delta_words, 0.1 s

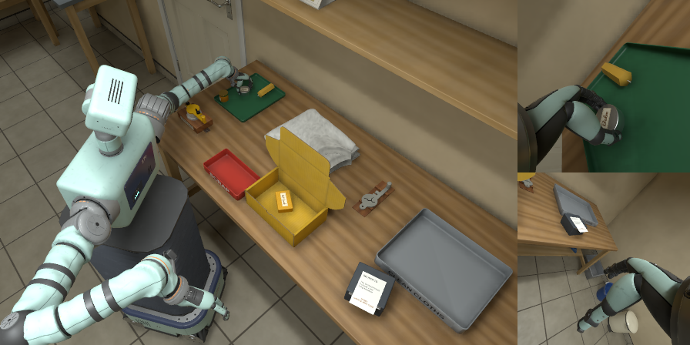R -172 983 348, 0 100 0, 97 1 -26, 81, tips 13 -10 103, 18 89 104, 3 90 105. L -122 1247 1485, 0 100 0, -78 0 -63, 46, tips 13 -11 105, 18 -69 105, 3 -70 105. Base. Camera 1269, -3 78 62, 100 4 0

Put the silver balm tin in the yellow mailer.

R right 0 L right 1 up 14 close 15t501489499i500507499m500505499 B500500500
